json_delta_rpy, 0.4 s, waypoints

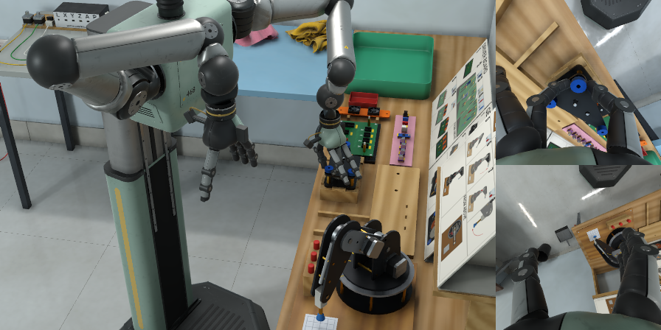R 399 -295 456, 1 -1 -100, 0 100 -1, 126, tips 0 -75 145, 23 74 147, 0 74 147, -23 74 147. L 347 291 96, 2 -2 -100, -93 37 -3, 23, tips 0 21 145, 23 -102 129, 0 -19 147, -23 -103 129. Camera 1134 -1301 1353, -46 68 -57, 84 54 -4

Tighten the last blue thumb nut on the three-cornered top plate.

{"right": {"position": {"x": 0.0, "y": 0.1, "z": 0.0}, "index": {"index_x": 0.0, "index_y": -0.1, "index_z": 0.0}, "middle": {"middle_x": 0.0, "middle_y": -0.1, "middle_z": 0.0}}, "left": {"position": {"x": 0.2, "y": -0.1, "z": -0.1}, "grip": 0.04, "thumb": {"thumb_x": 0.0, "thumb_y": -16.1, "thumb_z": -7.1}, "index": {"index_x": 0.0, "index_y": 7.7, "index_z": 6.6}, "middle": {"middle_x": 0.0, "middle_y": 24.3, "middle_z": -11.3}, "ring": {"ring_x": 0.0, "ring_y": 8.1, "ring_z": 6.1}}}
